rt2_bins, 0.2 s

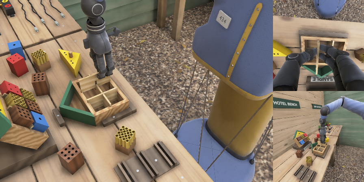R 581 -211 119, 1 4 -100, 3 100 4, 0, tips 0 -13 176, 15 9 177, -15 9 178. Camera 899 483 797, -39 -57 -72, -83 56 1

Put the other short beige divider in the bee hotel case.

0 128 128 114 128 128 128 255 128 128 128 128 128 128 128 128 128
